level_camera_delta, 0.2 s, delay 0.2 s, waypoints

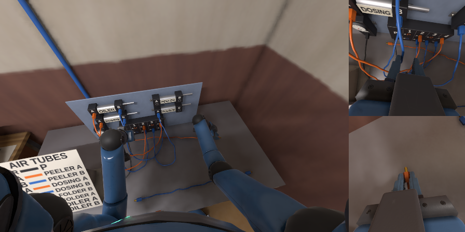R 283 797 460, 64 77 -3, -5 0 -100, 16. L -235 605 356, -8 82 56, 99 0 14, 31. Base. Camera 1601, 0 78 62, 100 0 0

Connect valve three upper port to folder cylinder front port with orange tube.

R529419464500500501484 L575508503497473498499 B500500499
